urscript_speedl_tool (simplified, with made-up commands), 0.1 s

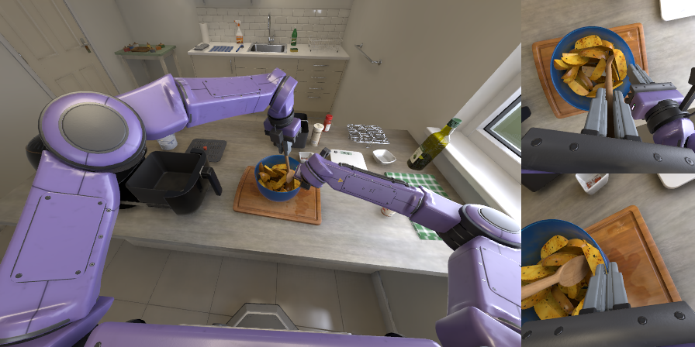R 170 521 439, 7 84 54, 91 17 -37, 4. L 80 374 445, 19 97 15, 84 -9 -54, 11. Base. Head 2 48. Camera 641, 0 74 67, 100 0 0

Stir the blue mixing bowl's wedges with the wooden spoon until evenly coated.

right: speedl(in_tool([0.000, 0.000, 0.000, 0.00, 0.00, 0.00]), a=5)
right: rq_move(247)
left: speedl(in_tool([-0.010, -0.111, -0.002, 0.35, 0.00, 0.02]), a=5)
left: rq_move(255)
set_base([0.000, 0.000, 0.00])
set_head([0.00, 0.00])
